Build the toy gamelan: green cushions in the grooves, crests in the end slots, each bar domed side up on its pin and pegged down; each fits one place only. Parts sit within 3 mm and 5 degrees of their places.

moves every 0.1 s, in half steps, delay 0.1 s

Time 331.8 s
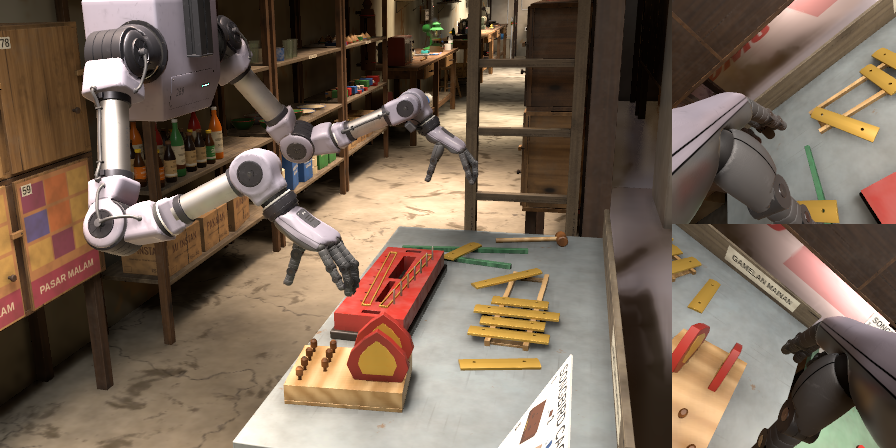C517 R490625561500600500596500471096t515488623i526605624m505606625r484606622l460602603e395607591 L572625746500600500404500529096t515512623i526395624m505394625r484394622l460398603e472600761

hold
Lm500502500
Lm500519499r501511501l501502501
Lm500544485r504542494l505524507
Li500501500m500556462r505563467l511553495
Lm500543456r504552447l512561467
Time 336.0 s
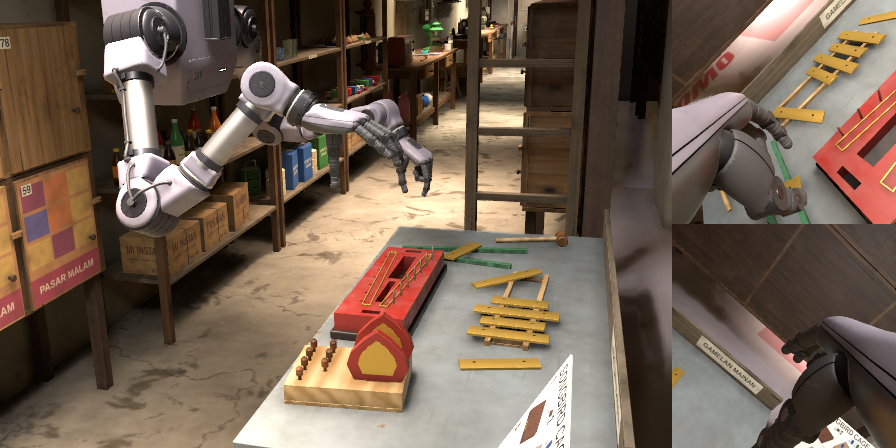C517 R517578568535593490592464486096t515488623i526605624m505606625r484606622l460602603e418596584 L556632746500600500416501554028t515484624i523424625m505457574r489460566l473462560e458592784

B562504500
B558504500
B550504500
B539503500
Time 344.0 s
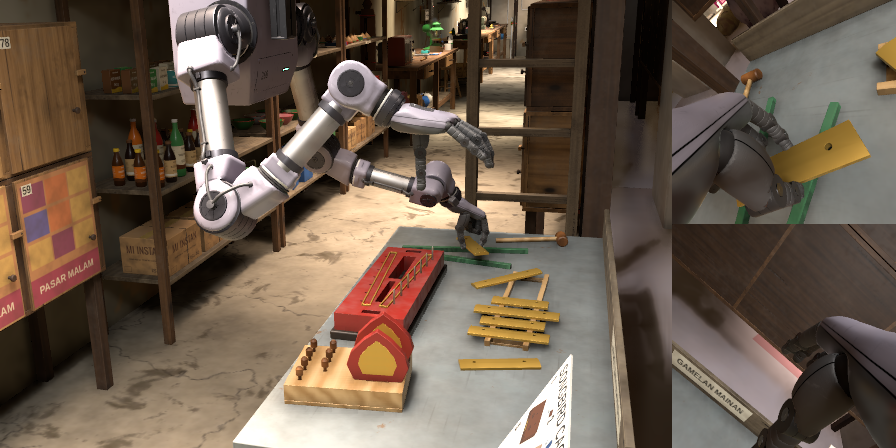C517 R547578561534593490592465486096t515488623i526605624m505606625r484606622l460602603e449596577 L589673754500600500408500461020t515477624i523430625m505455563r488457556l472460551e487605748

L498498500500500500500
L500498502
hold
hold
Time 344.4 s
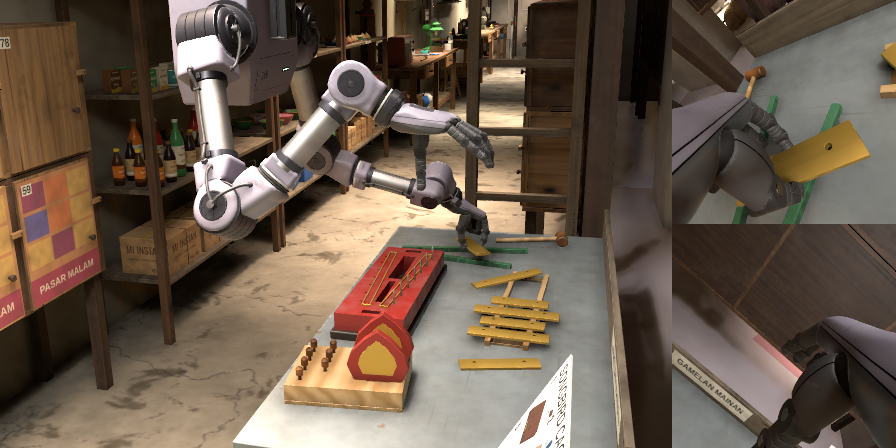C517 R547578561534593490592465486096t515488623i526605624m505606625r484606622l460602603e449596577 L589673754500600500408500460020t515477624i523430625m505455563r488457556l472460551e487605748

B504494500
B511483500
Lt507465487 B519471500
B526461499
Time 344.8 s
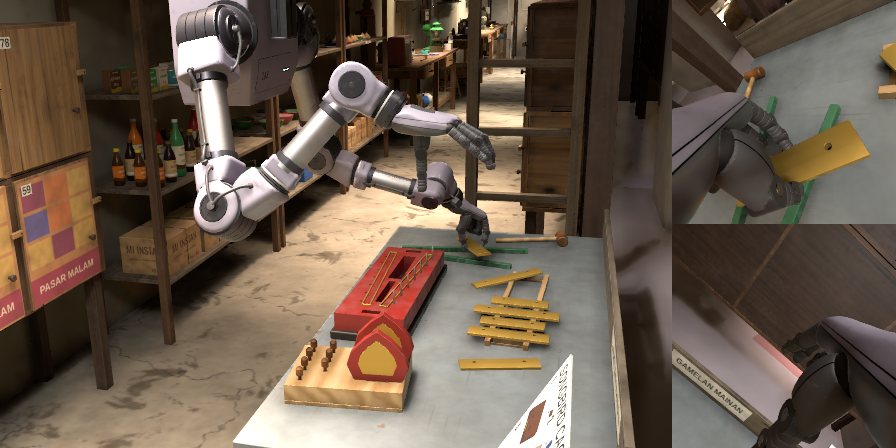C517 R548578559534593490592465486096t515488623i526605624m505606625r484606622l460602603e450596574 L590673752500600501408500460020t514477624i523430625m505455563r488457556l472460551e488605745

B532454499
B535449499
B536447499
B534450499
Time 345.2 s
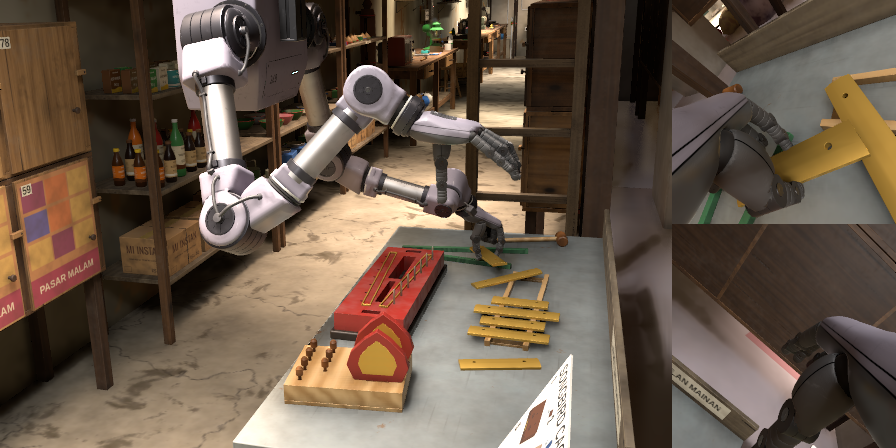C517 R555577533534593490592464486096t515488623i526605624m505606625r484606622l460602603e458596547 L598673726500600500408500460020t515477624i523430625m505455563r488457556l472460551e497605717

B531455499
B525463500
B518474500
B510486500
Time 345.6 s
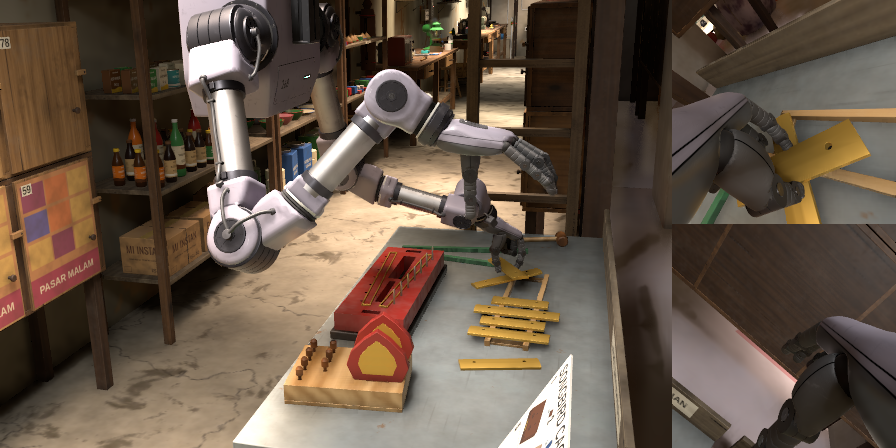C517 R561577512534593490592464486096t515488623i526605624m505606625r484606622l460602603e463596528 L604673705500600500408500460020t515477624i523430625m505455563r488457556l472460551e503605698

hold
hold
hold
hold
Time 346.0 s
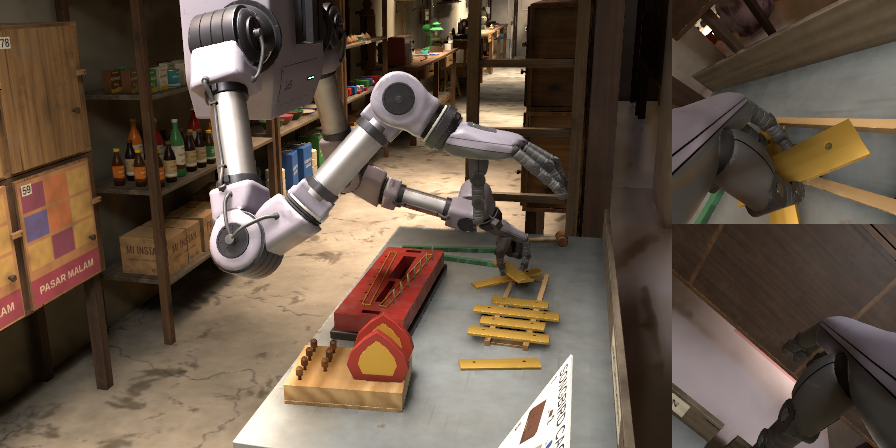C517 R562578511534593490592465485096t515488623i526605624m505606625r484606622l460602603e464596527 L605673703500600500408500460020t515477624i523430625m505455563r488457556l472460551e503605697

hold
hold
hold
L503498493500488500500
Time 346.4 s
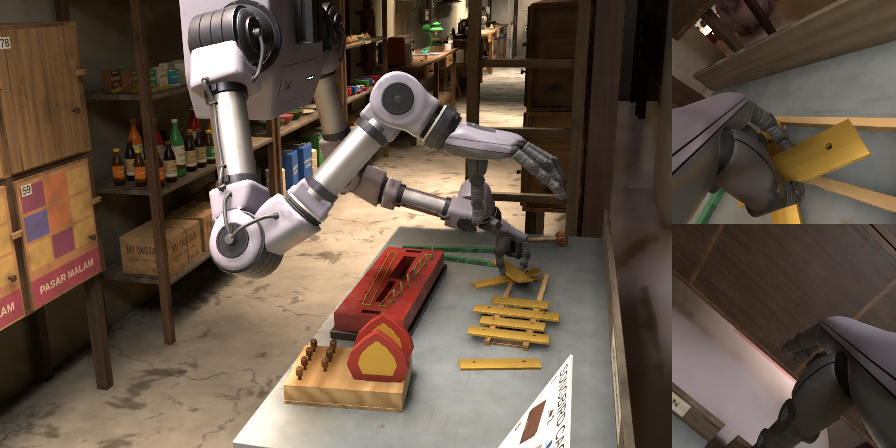C517 R562578510534593490592465485096t515488623i526605624m505606625r484606622l460602603e464596527 L605673703500600500408500461020t515477624i523430625m505455563r488457556l472460551e503605697

L504498489500476500500
L505498483500470500500
L507498480500466500500
L507498480500464500500
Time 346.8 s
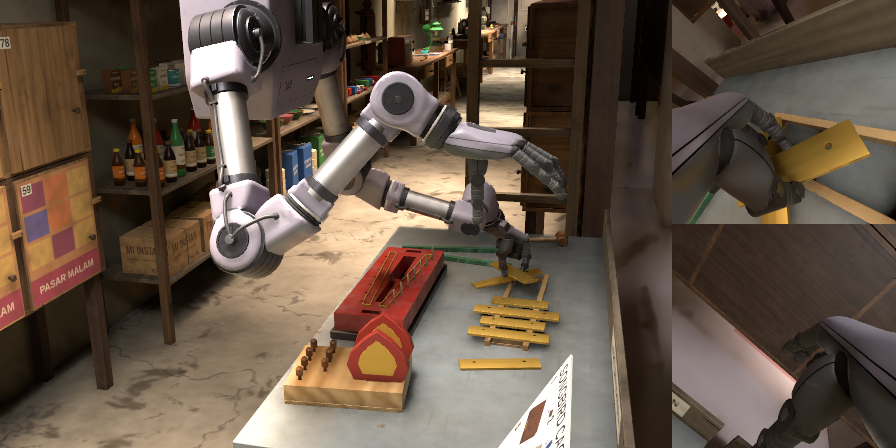C517 R562578510534593490592465485096t515488623i526605624m505606625r484606622l460602603e464596527 L606673700500600500418500443020t515477624i523430625m505455563r488457556l472460551e506606691

L507498480500462500500
L507500480502462500500
L507500480502460500500
L508500478500460500500
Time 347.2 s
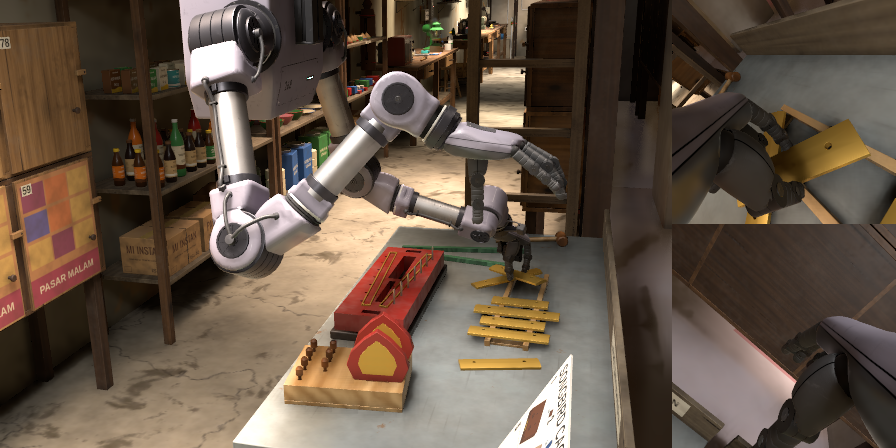C517 R562578510534593490592465485096t515488623i526605624m505606625r484606622l460602603e464596527 L607674696500600501437501422020t515477624i523430625m505455563r488457556l472460551e512605683

L507502480500462500500
L507504480500462500500
L507506480500462500500
L507506480500464500500
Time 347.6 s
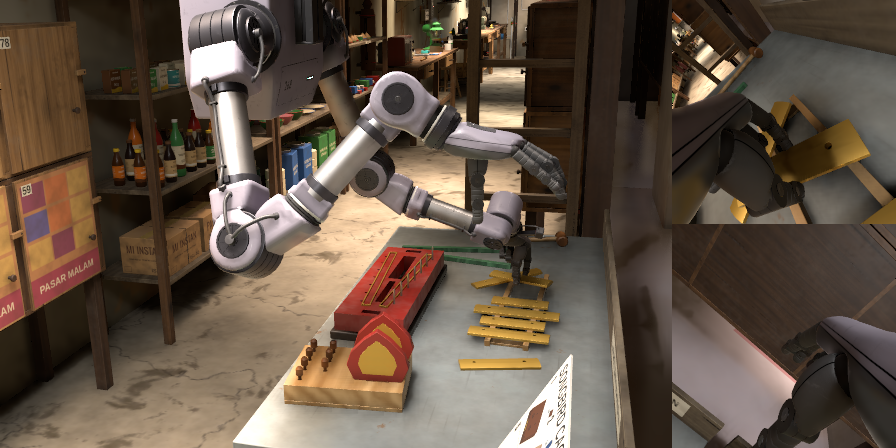C517 R562578510534593490592465485096t515488623i526605624m505606625r484606622l460602603e464596527 L608675692500600500461500408020t515477624i523430625m505455563r488457556l472460551e520603675

L507506482502468500500
L504510487500474500500
L502512491500482500500
L501508496500490500500
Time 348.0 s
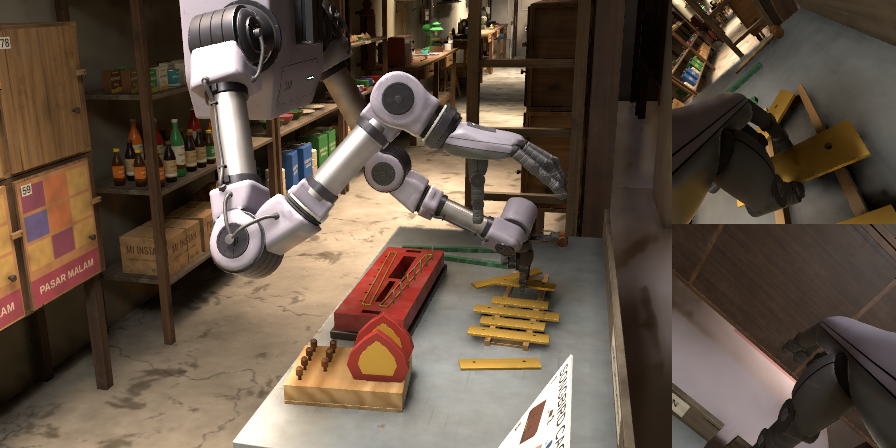C517 R562578510534593490592465485096t515488623i526605624m505606625r484606622l460602603e464596527 L609678689501600501479501402020t515477624i523430625m505455563r488457556l472460551e528599670

hold
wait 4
L502498502
hold
hold
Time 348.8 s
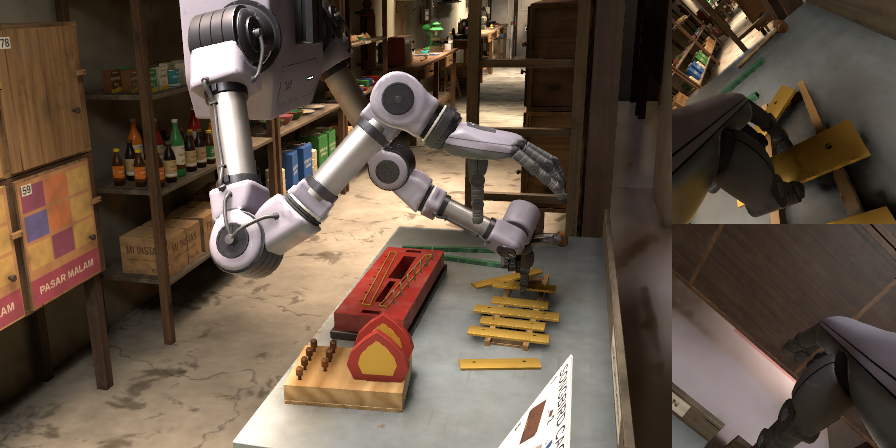C517 R562578510534593490592465485096t515488623i526605624m505606625r484606622l460602603e464596527 L609678689500600501481501402020t515477624i523430625m505455563r488457556l472460551e529598669

hold
L502504502502498502500
L504510501505498503500
L504510499
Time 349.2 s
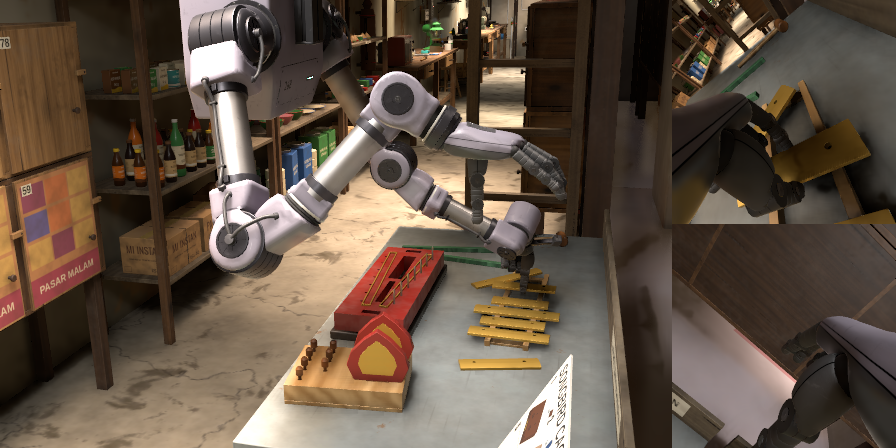C517 R562578510534593490592465485096t515488623i526605624m505606625r484606622l460602603e464596527 L609680689499600502482502402020t515477624i523430625m505455563r488457556l472460551e531597669

L502508498
L498508500
hold
L502500502
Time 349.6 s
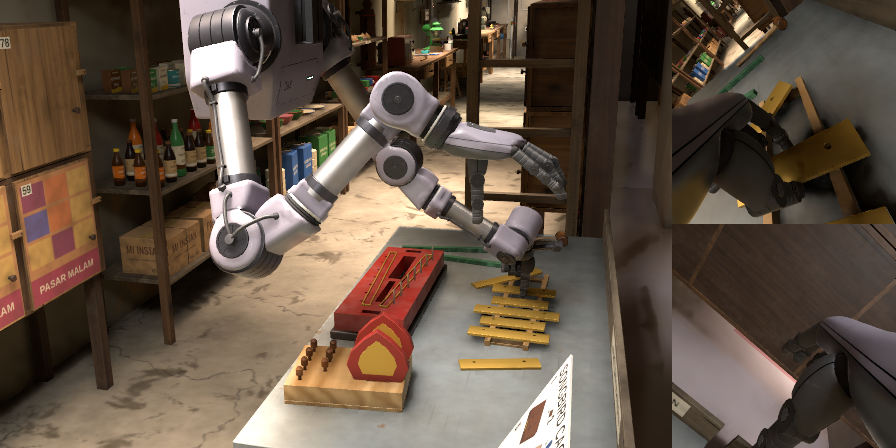C517 R562578510534593490592465485096t515488623i526605624m505606625r484606622l460602603e464596527 L609682689499600503482502402020t515477624i523430625m505455563r488457556l472460551e533596668

hold
hold
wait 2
L500502500t505473492i498526491
Lt502491498i499509498
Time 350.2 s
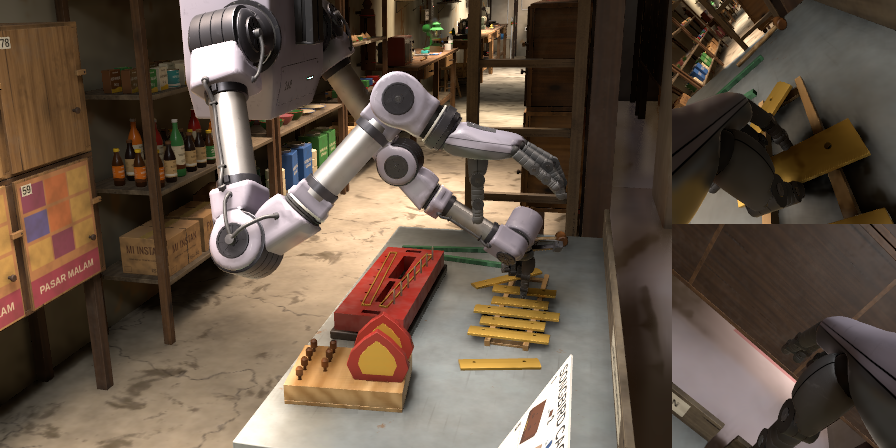C517 R562578510534593490592465485096t515488623i526605624m505606625r484606622l460602603e464596527 L609682689499600503482502402020t515477624i523430625m505455563r488457556l472460551e533596668

Lt500501500i500499500
L500502500
Lt500501500
Li500499500
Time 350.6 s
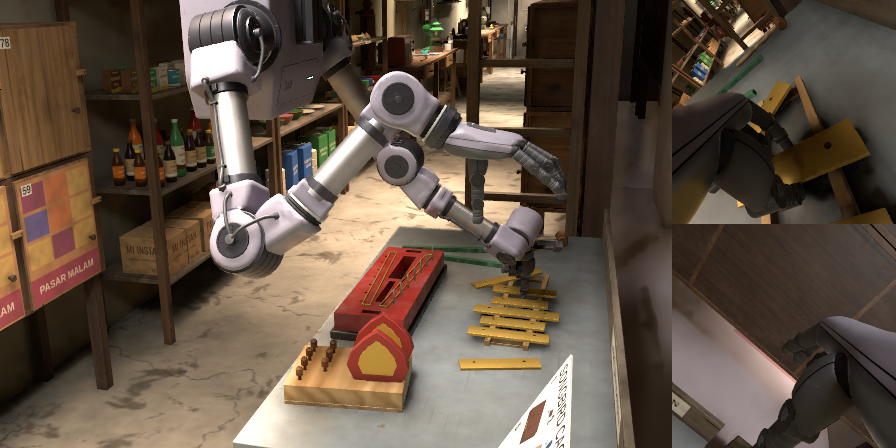C517 R562578510534593490592465485096t515488623i526605624m505606625r484606622l460602603e464596527 L609682689499600503482502402023t515480624i523428626m505455563r488457556l472460551e533595668

Lt500502500i500498500
Lt501507500i501494500m500501503r500501503l500501502
Lt501506500m500500506r500501505l500501504
L498500498t500503500i500497500m500500506r500501505l500501504
Lt500499500i500501500m500500506r500501505l500501505
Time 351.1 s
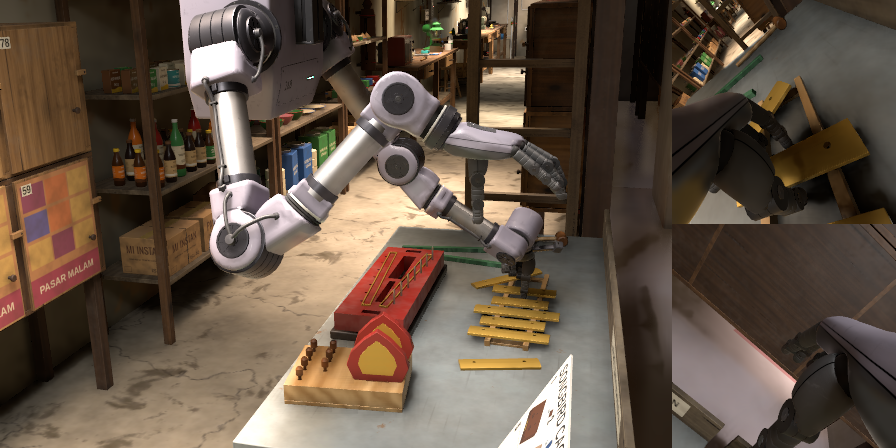C517 R562578510534593490592465485096t515488623i526605624m505606625r484606622l460602603e464596527 L609682689499600503482502402031t515485624i523422626m505456567r488458560l473461554e533595668

Lm500501505r500501505l500501504
Lm500501504r500501504l500501504
Lr500501503
L502492500
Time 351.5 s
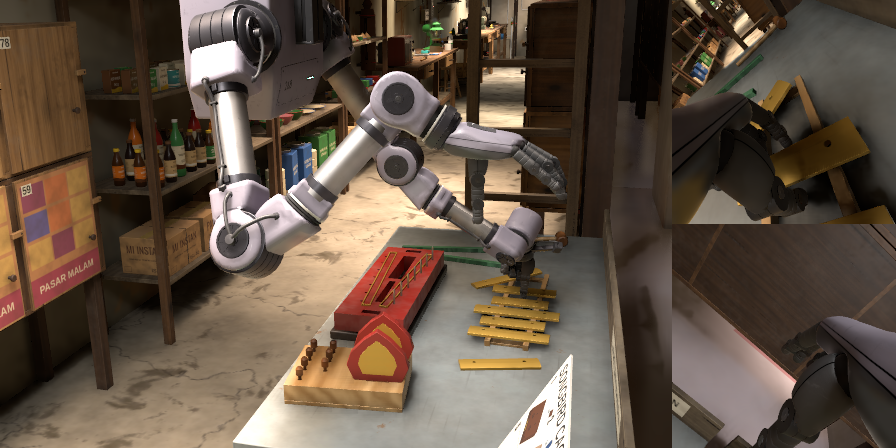C517 R562578510534593490592465485096t515488623i526605624m505606625r484606622l460602603e464596527 L609682689499600503482502402029t515484624i523423626m505457573r489459565l473462559e533595668

L500476502
L499462516500502500500
L493456540500506500500
L490460565500508500500m500500501
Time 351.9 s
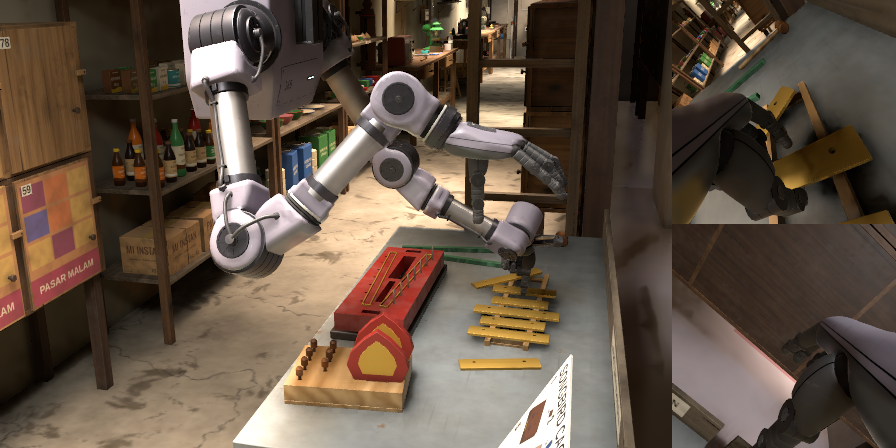C517 R562578510534593490592465485096t515488623i526605624m505606625r484606622l460602603e464596527 L609678690499600503481502402029t515484624i523423626m505457574r489460566l473462559e530598669

L487468582498512500500
L488478588498512500500
L488486588500512500500
L489492581500512500500
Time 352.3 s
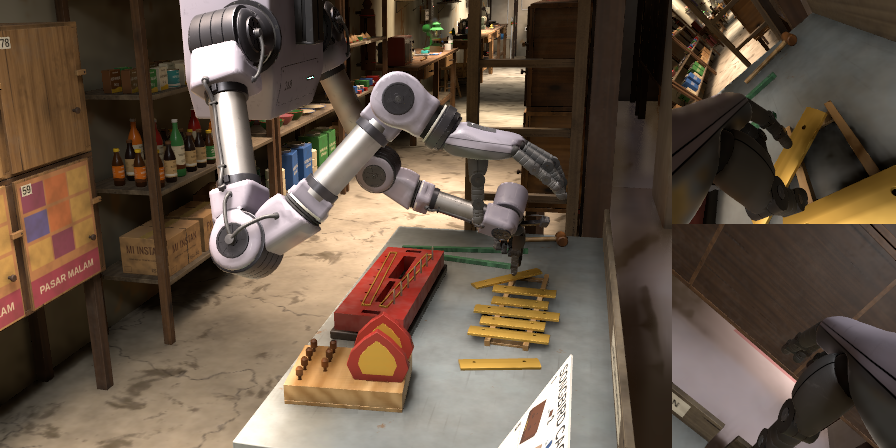C517 R562578510534593490592465485096t515488623i526605624m505606625r484606622l460602603e464596527 L607671705499600502474502404029t515484624i523423626m505457574r489460566l473462559e521602682

L490496565500510500500
L493496542
L497498519500502500500
hold
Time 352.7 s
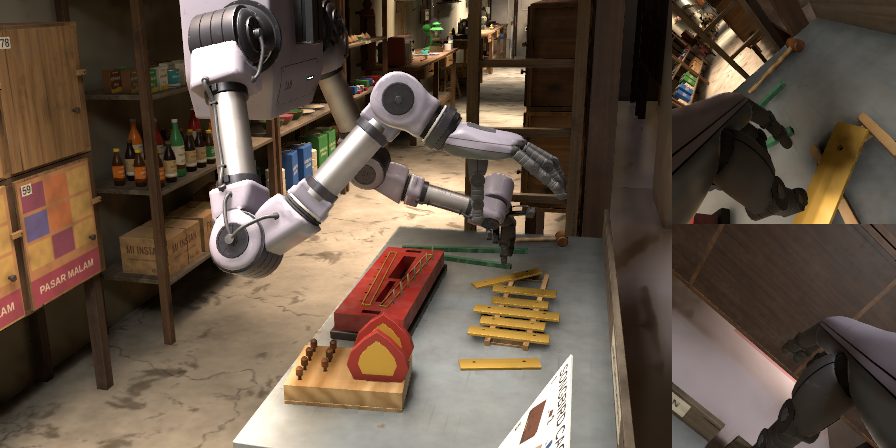C517 R562578510534593490592465485096t515488623i526605624m505606625r484606622l460602603e464596527 L604669719500600502467502406029t515484624i523423626m505457574r489460566l473462559e516602694

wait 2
Lt500501500i500499500
Lt500506501i501491501m500499511
Lt500516501i501484502m500485535
Lt500524499i502476499m500463547
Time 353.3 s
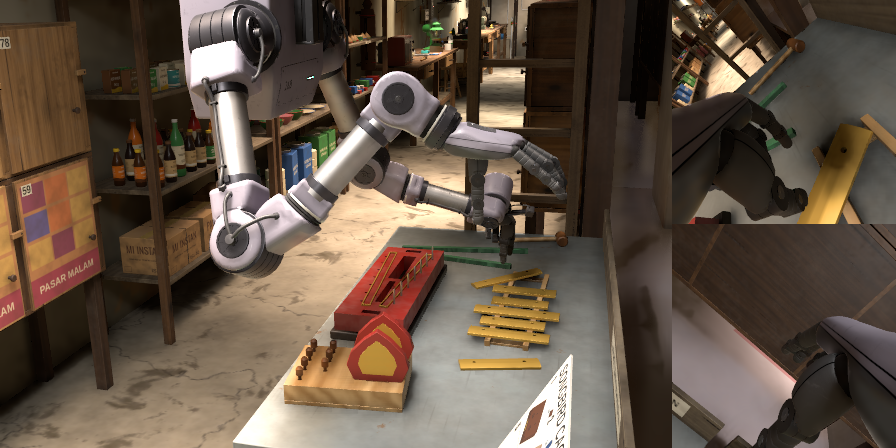C517 R562578510534593490592465485096t515488623i526605624m505606625r484606622l460602603e464596527 L604669719499600502467502406031t515485625i523421626m505457577r489460566l473462559e516602694

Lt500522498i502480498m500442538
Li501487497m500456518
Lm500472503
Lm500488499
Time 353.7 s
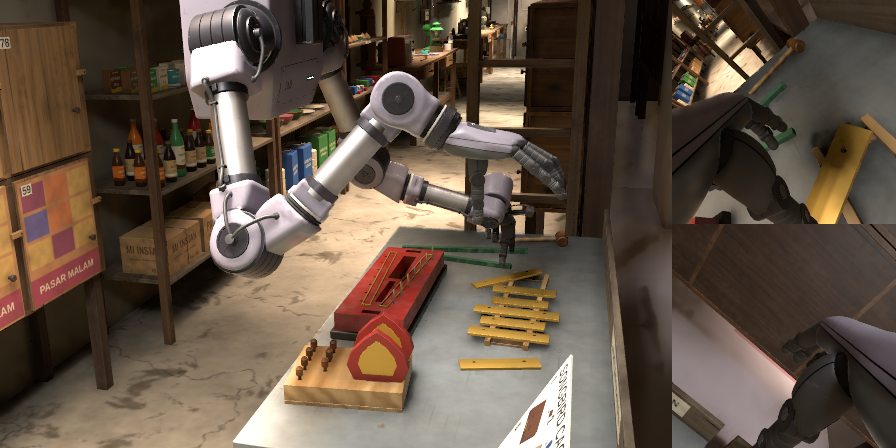C517 R562578510534593490592465485096t515488623i526605624m505606625r484606622l460602603e464596527 L604669719499600502467502406096t515511623i526395624m505403626r489460566l473462559e516602694

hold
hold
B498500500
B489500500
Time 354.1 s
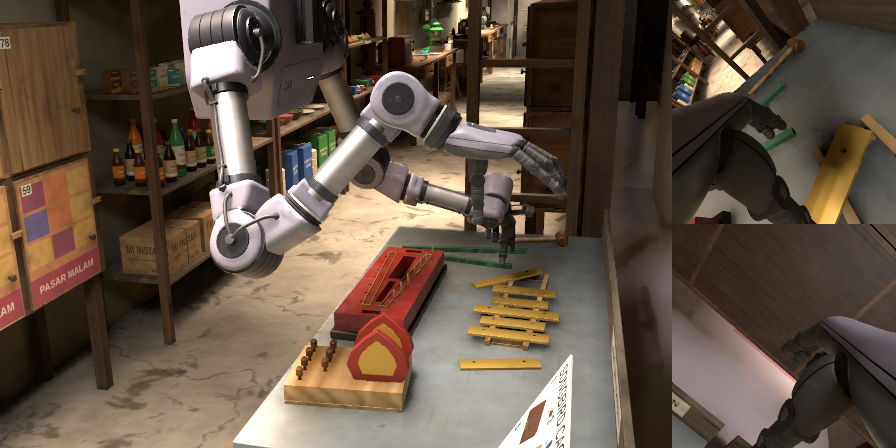C517 R562578510534593490592465485096t515488623i526605624m505606625r484606622l460602603e463596527 L604669719499600502467502406096t515512623i526394624m505394625r489460566l473462559e516602694

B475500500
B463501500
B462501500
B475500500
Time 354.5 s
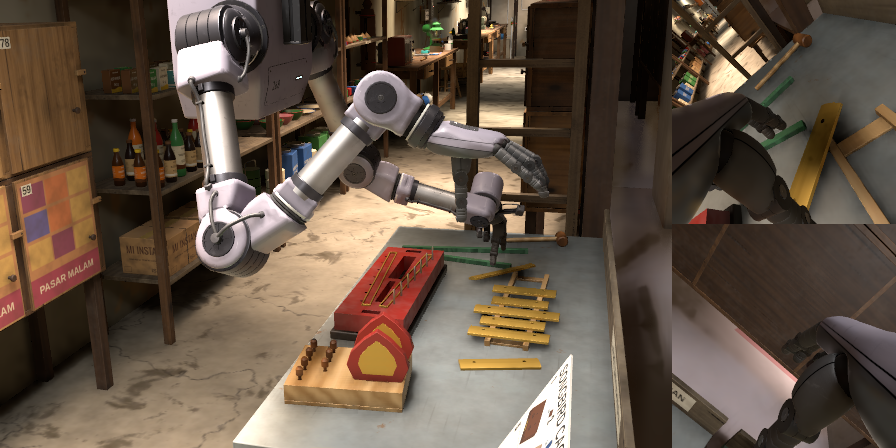C517 R551578514534593490592465485096t515488623i526605624m505606625r484606622l460602603e451596531 L594669723499600502467502406096t515512623i526394624m505394625r489460566l473462559e504602698

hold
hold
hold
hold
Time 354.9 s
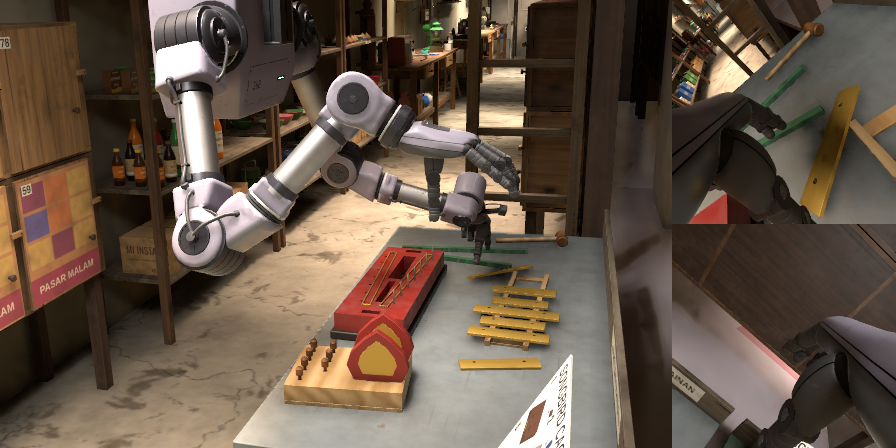C517 R548577515534593490592464485096t515488623i526605624m505606625r484606622l460602603e449596531 L590669724500600502467502406096t515512623i526394624m505394625r489460566l473462559e502602699

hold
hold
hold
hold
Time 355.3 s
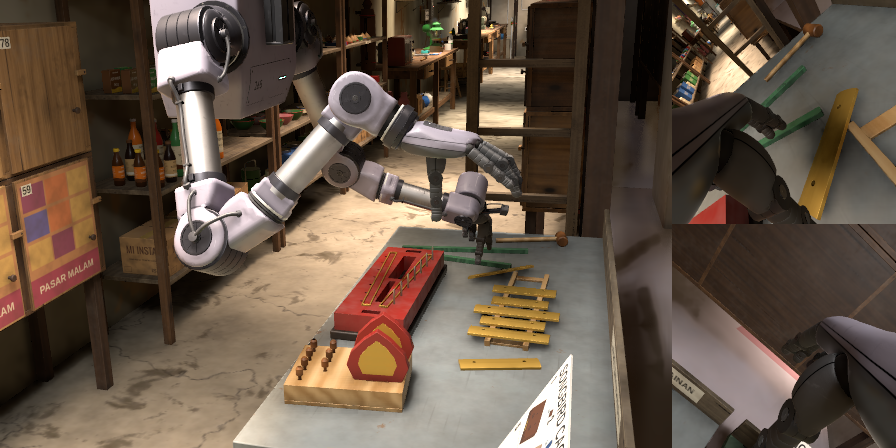C517 R547578515534593490592465485096t515488623i526605624m505606625r484606622l460602603e449596531 L590669724499600502467502406096t515512623i526394624m505394625r489460566l473462559e502602699

hold
L496500525500504500500t500494501i499506501m500502500
L492500554500508500500t500490501i499509501m500506500
L487500586500510500500t500488501i499511501m500509500
L486504598498512500500t500488500i499510500m500511500
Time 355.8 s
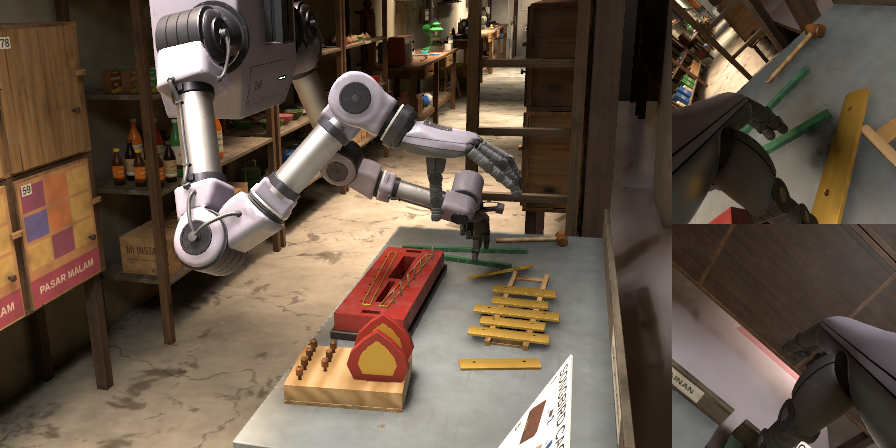C517 R547578515534593490592465485096t515488623i526605624m505606625r484606622l460602603e449596531 L589669731499600502464502407090t515505624i525402625m505398625r489460566l473462559e500602703

L484510603498514500500t500489500i499510500m500511500
L485516594498514500500t500489500i499511500m500511500
L488522569500510498500t500489500i499511500m500511500
L493524542500506498500t500488500i499511500m500511500
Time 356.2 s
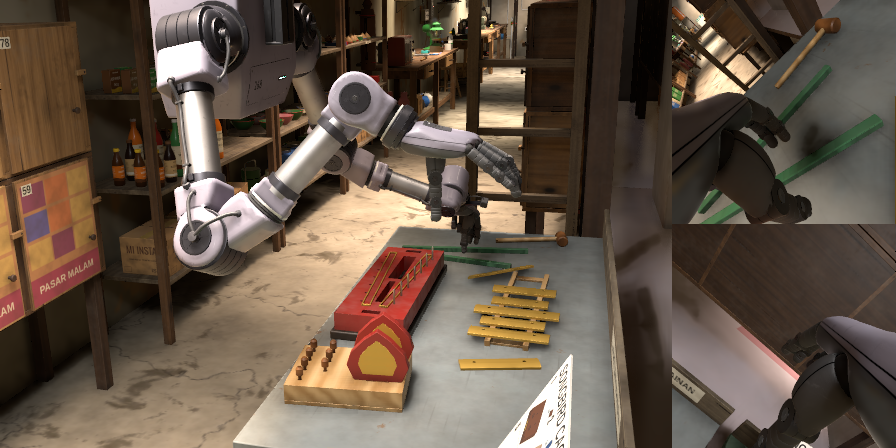C517 R547578515534593490592465485096t515488623i526605624m505606625r484606622l460602603e449596531 L585673753499600501454500411059t515489624i524417626m505413625r489460566l473462559e497597718

L497516517t500489500i499511500m500511500
Lt500490500i499511500m500511500
Lt500491500m500511500
Lt500498500i499505500m500507500
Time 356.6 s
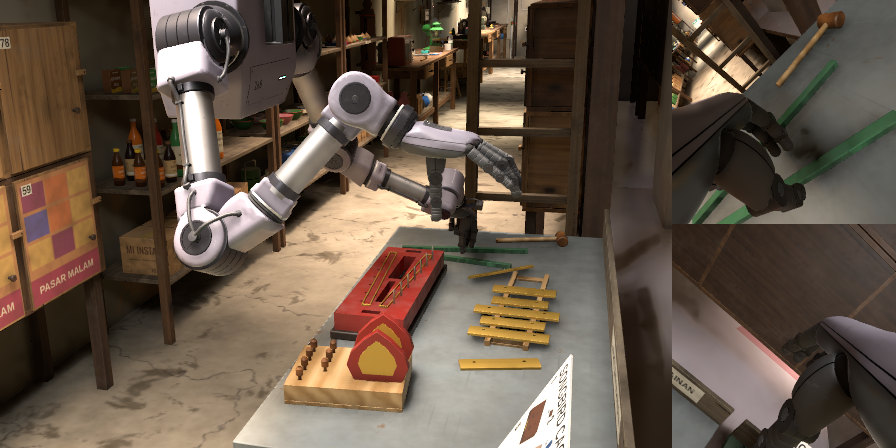C517 R547578515534593490592465485096t515488623i526605624m505606625r484606622l460602603e449596531 L585675755500600500453500412033t515477624i523430626m505427625r489460566l473462559e498597718

Lt500498500i500504500m500505500
Lt500499499m500501499
Lt501487497i499507498m500506498r500500498l500500499
L502500500t500499500i500501500m500502500r500501500l500501500
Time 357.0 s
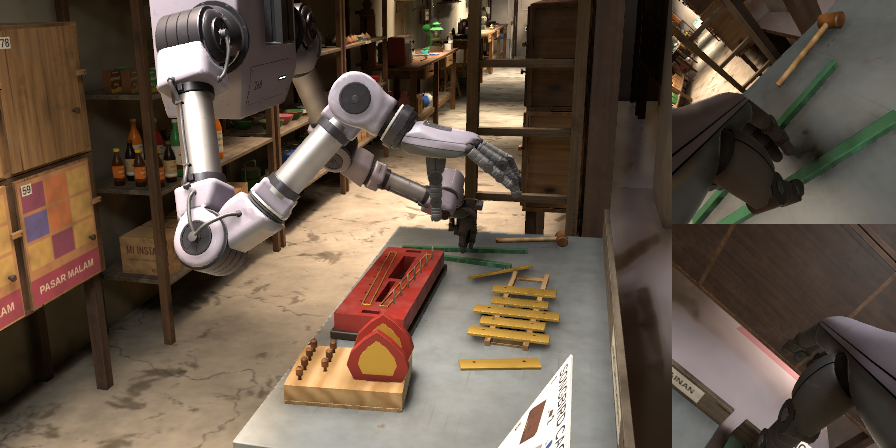C517 R547578515534593490592465485096t515488623i526605624m505606625r484606622l460602603e449596532 L585675755500600501453500412024t515473624i522434625m505432624r489460566l473462559e498597718

Lt500496500i500503500m500502500r500500499
Lt501489497i500506498m500506498r500499498l500500498
Lt500501500i500499500m500501500r500499500l500499500
Lt499505501i500496500m500499501r500500501l500500501
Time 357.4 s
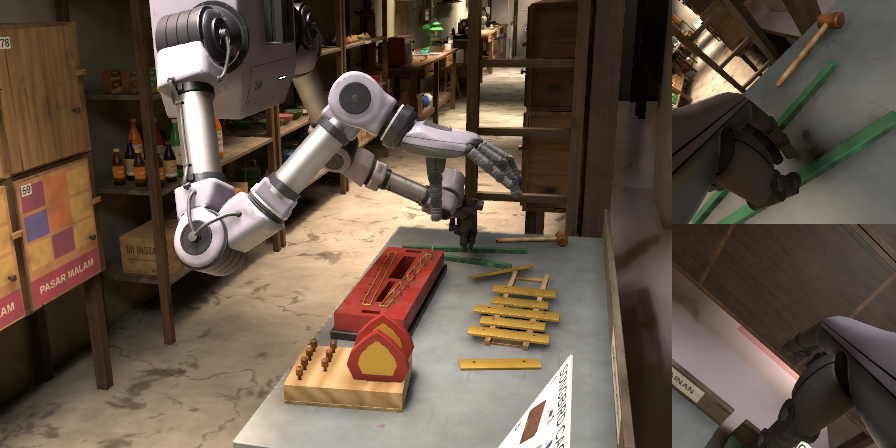C517 R547578515534593490592465485096t515488623i526605624m505606625r484606622l460602603e449596532 L585675755500600501453500412011t516465622i522439624m505437623r489460564l473463558e498597718

L494502503m500496502
L487506506i500497501
L479510510
L476514513
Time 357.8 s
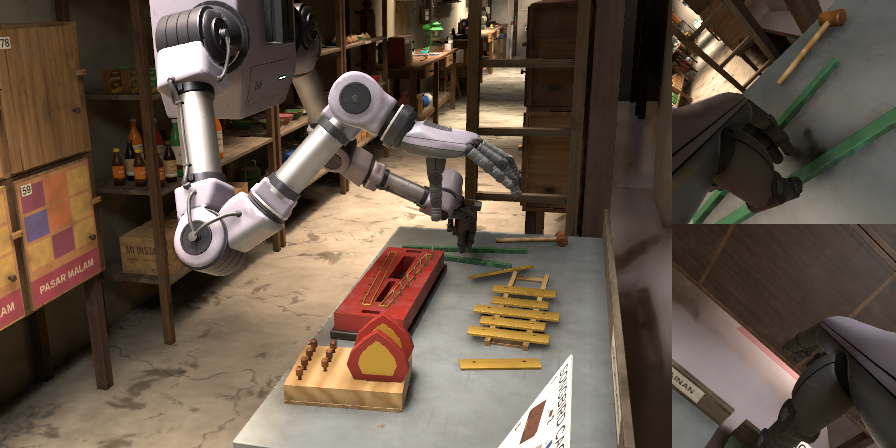C517 R547578515534593490592465485096t515488623i526605624m505606625r484606622l460602603e449596531 L583676756500600501453500412024t515473624i522433625m505434625r489460566l473463560e496597719

L480518512
L487524508
L492526503
L498522500
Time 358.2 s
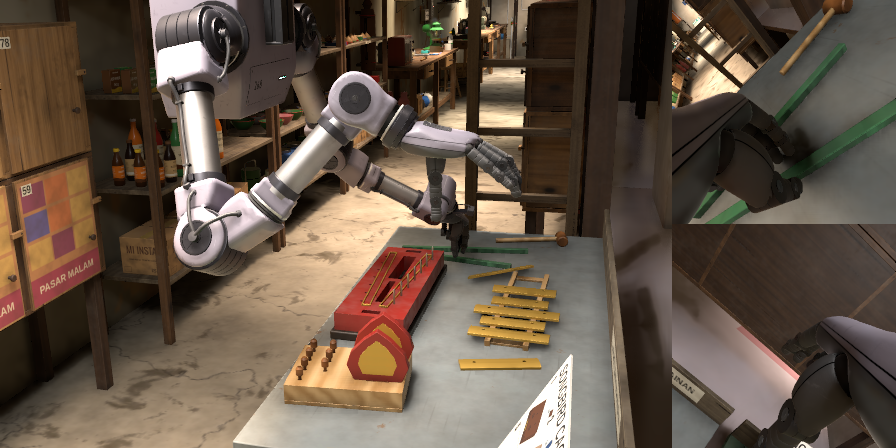C517 R547578515534593490592465485096t515488623i526605624m505606625r484606622l460602603e449596531 L580680758500600500453500412024t515473624i522433626m505434625r489460566l473463560e495597719

L500514500
L500506500
L498502500
hold
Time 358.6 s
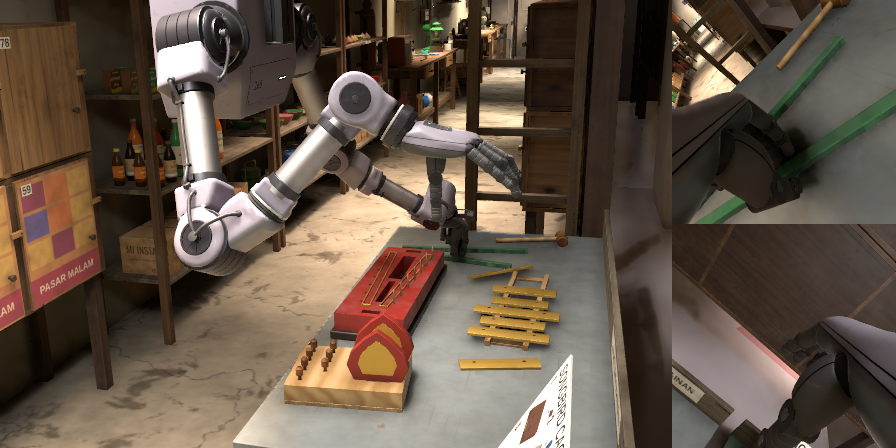C517 R547578515534593490592465485096t515488623i526605624m505606625r484606622l460602603e449596532 L579682758500600500453500412024t515473624i522433626m505434625r489460566l473463560e496598717

hold
Lt500497500i500504500m500503500
Lt500495500i499506500m500505500
Li499506500m500505500
Lt500496500i499506500m500505500
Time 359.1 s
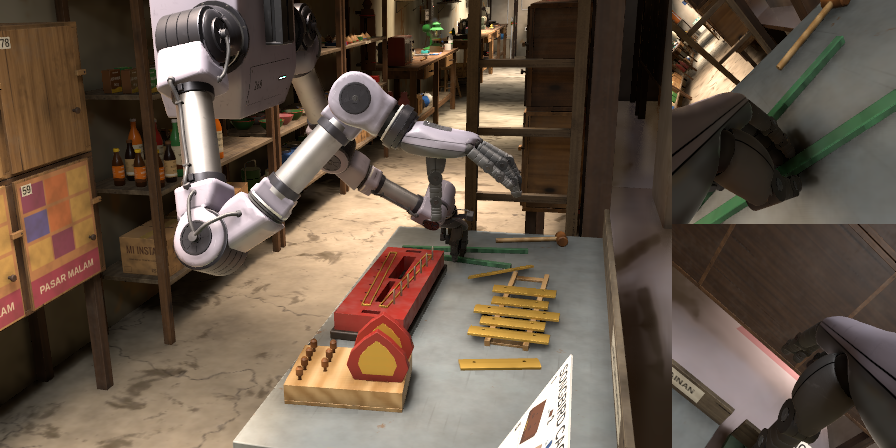C517 R547578515534593490592465485096t515488623i526605624m505606625r484606622l460602603e449596532 L580682758500600500453500412016t515469624i522438626m505438625r489460566l473463560e496598717

Lt500496500i499506500m500505500
Li499507499m500505500
Lt500501500i500502499m500503500
Lt501493498i500504498m500502498l500500499
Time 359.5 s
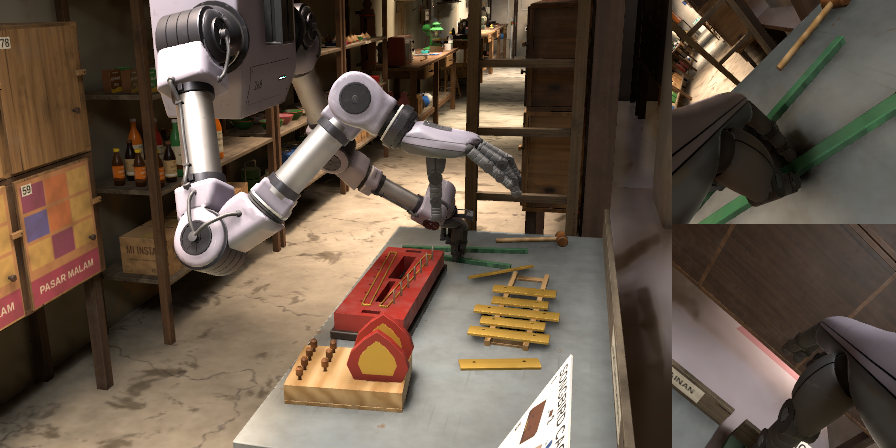C517 R547578515534593490592465485096t515488623i526605624m505606625r484606622l460602603e449596532 L580682758500600501453500412011t515469625i521443626m505442626r489460566l473463560e496598718

Lt502486495i499506497m500504497r500500497l500500498
Lt502481493i499509497m500506496l500500497
Lt502482494m500507497r500500497
Lt502484495i499510497r500500497l500500497
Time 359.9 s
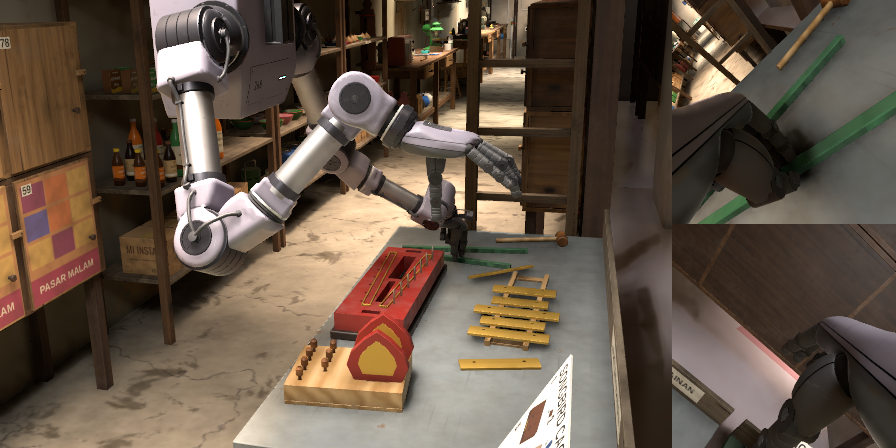C517 R547578515534593490592465485096t515488623i526605624m505606625r484606622l460602603e449596532 L579682758500600501453500412009t515466624i521442626m505442625r489460563l473463557e496598717

hold
Lr500500497l500500498
Lr500499497l500500498
L500488500
